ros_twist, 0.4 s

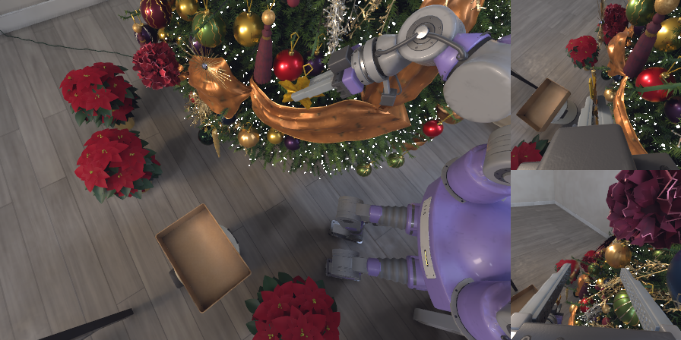R 392 -242 1286, 89 -13 -43, -8 -99 13, 80. L 469 -155 932, 64 -6 -77, -9 -100 0, 6. Camera 504 213 1356, 4 -38 -93, -97 -22 5

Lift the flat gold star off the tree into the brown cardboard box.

right_twist: {linear: {x: 0.000, y: 0.000, z: 0.000}, angular: {x: 0.00, y: 0.00, z: 0.00}}
right_gripper: {position: 0.080}
left_twist: {linear: {x: 0.001, y: 0.007, z: -0.002}, angular: {x: 0.00, y: 0.00, z: 0.01}}
left_gripper: {position: 0.007}
